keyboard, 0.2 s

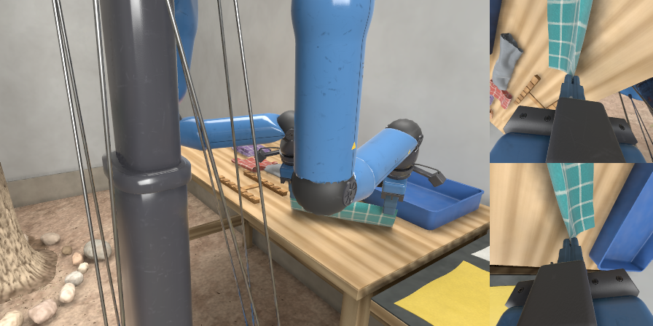R 374 400 828, 13 93 33, 37 -36 86, 3. L 148 402 920, 15 93 34, -37 37 -85, 3. Base. Camera 478, 0 32 95, 100 -1 0

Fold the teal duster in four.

R> a4 f10 s9 i1 z3 L> a4 f10 s8 z3
